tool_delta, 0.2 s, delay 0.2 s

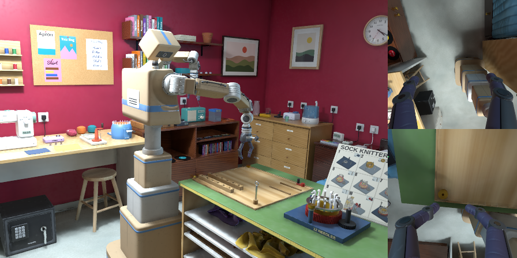R 325 519 1873, 1 100 0, -76 1 -65, 49, tips 0 -33 146, 0 33 146. L 2 217 2359, 0 100 0, 52 0 -86, 126, tips 0 75 146, 0 -74 147. Base. Camera 1380, 0 19 98, 100 -2 0

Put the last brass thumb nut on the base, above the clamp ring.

R500500500500500500501t500500500i500501500 L500500500500500500500 B531506490
